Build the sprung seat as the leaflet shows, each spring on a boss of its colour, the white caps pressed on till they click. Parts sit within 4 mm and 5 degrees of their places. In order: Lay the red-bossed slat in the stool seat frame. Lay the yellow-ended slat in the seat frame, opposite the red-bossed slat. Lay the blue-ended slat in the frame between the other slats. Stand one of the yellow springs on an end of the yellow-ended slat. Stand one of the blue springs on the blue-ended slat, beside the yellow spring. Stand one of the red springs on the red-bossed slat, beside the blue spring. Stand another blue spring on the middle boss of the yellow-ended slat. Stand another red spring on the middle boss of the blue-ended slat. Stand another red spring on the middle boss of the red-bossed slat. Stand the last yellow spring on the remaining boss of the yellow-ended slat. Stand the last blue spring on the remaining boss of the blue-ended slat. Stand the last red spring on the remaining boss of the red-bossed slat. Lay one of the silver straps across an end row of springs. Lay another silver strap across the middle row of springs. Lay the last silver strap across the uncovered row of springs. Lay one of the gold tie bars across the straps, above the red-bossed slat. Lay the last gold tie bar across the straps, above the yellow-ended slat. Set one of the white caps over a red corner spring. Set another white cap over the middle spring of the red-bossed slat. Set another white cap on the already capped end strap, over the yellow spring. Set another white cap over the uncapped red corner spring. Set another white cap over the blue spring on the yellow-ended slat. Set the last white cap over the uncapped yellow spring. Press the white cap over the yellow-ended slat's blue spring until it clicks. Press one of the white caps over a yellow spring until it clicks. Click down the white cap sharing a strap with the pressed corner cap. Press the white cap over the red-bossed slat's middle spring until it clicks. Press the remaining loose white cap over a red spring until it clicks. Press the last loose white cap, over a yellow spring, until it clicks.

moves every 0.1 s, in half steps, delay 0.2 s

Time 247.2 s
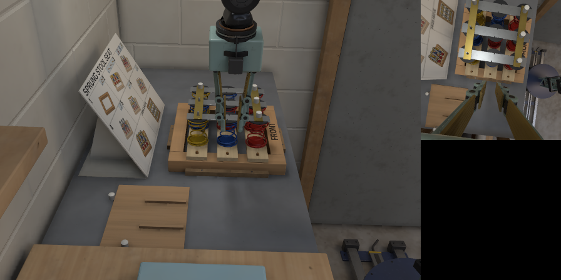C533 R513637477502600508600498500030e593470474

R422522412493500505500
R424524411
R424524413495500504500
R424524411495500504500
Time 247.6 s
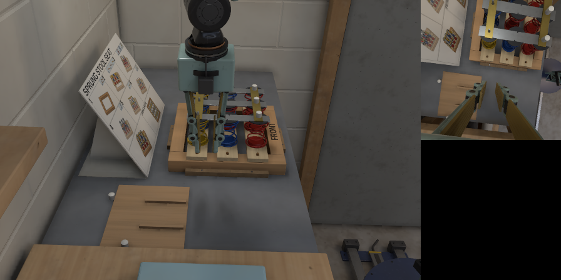C533 R497642459502600506600498500030e583481464

R423524414493500505500
R423524414
R423522414495500504500
R424524413495500504500
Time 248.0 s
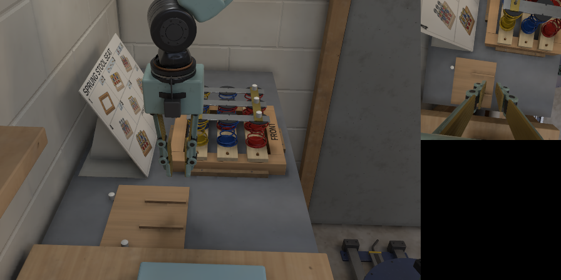C533 R482646441502600504600498500030e573494455

R424524413493500505500
R429526420
R435532428
R453548449
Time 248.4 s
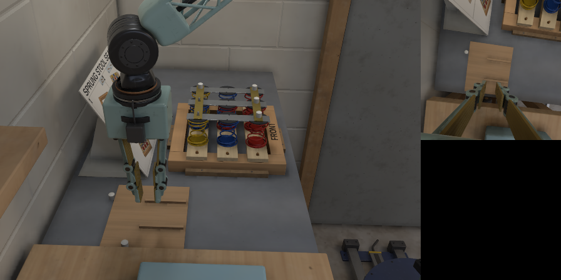C533 R466651423502600502600498500030e564511445

R472558470495500504500
R487552488
R493534498
R499520503
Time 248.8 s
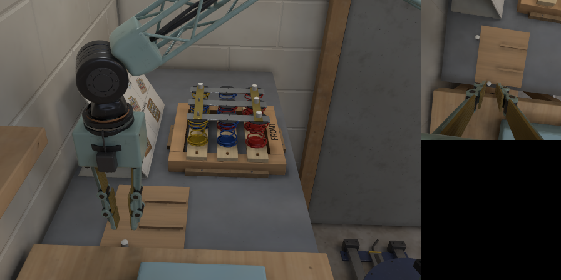C533 R458660413502600501600498500030e558524441

R499510503
R500504500
hold
hold
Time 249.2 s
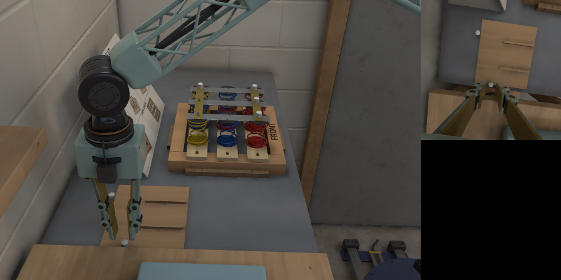C533 R458664413501600500600499500030e558524441

hold
R500512500
R500526500
R500534500
R500528500
